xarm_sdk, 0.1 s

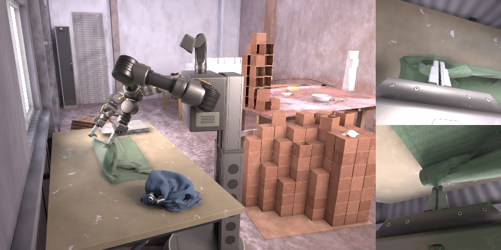R 710 -405 882, 62 14 -77, -21 98 0, 3. L 533 53 968, 53 14 -84, 26 -97 0, 3. Base. Camera 331 1533 1467, -13 -95 -27, -99 14 0
right.set_servo_cartesian([709.7, -405.2, 881.7, 179.7, 39.7, -167.9])
right.set_gripper_position(23)
left.set_servo_cartesian([532.6, 53.3, 967.6, 179.7, -33.3, 15.1])
left.set_gripper_position(20)
base.move(0.0, 0.0, 0.0)

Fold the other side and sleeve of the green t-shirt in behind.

right.set_servo_cartesian([720.8, -402.6, 889.1, 179.8, 38.7, -168.4])
right.set_gripper_position(0)
left.set_servo_cartesian([564.4, 62.2, 986.2, 179.7, -33.7, 15.1])
left.set_gripper_position(0)
